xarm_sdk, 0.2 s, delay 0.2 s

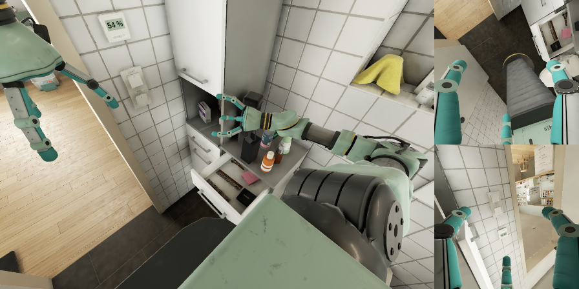R 450 -418 265, 85 52 -7, -36 67 64, 133, tips 0 -74 147, 65 37 146, -65 37 146. L 452 -27 463, 0 0 -100, 0 -100 0, 142, tips 0 82 147, 71 -41 147, -71 -41 147. Camera 83 -58 664, 50 -47 -73, -68 -73 0
right.set_servo_cartesian([450.2, -418.2, 264.9, 96.3, 49.6, 126.5])
right.set_gripper_position(796)
right.move_thumb(0.0, -74.4, 146.6)
right.move_index(64.6, 37.3, 146.5)
right.move_middle(-64.6, 37.2, 146.5)
left.set_servo_cartesian([452.0, -27.1, 462.9, -179.9, 0.1, 0.1])
left.set_gripper_position(850)
left.move_thumb(0.0, 82.0, 146.6)
left.move_index(71.1, -41.0, 146.5)
left.move_middle(-71.1, -41.0, 146.5)

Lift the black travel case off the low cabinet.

right.set_servo_cartesian([456.8, -426.7, 228.2, 85.7, 54.9, 90.7])
right.set_gripper_position(793)
right.move_thumb(0.0, -73.8, 146.4)
right.move_index(64.0, 37.3, 146.0)
right.move_middle(-63.9, 37.2, 146.0)
left.set_servo_cartesian([452.1, -26.9, 462.9, -179.9, 0.1, 0.1])
